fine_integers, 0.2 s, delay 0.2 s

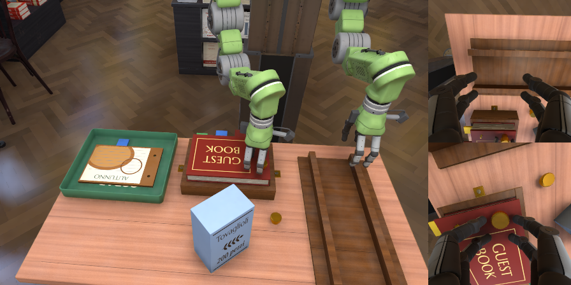R 465 -68 935, 0 0 -100, 99 -17 0, 44, tips 18 -30 146, 18 30 147, -18 23 146, -18 -23 146. L 435 204 984, 0 -1 -100, 100 4 0, 79, tips 18 48 146, 18 -48 146, -18 -48 147, -18 48 146. Base. Camera 1095 -112 1609, -71 -9 -69, -12 99 0
46530,-6795,93510,24050,20207,74,4441,1782,-2992,14648,1842,3049,14675,-1842,2333,14553,-1842,-2326,14569,43499,20423,98368,21812,22599,-113,7925,1847,4770,14619,1842,-4755,14649,-1842,-4846,14661,-1842,4848,14635,0,0,0

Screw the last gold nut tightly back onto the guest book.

46978,-6505,96257,22787,21632,58,4380,1831,-2902,14662,1842,3034,14632,-1842,2981,14592,-1842,-2974,14608,43493,20412,98369,21811,22598,-123,7941,1847,4784,14619,1842,-4785,14649,-1842,-4837,14669,-1842,4857,14628,-2,4,-2
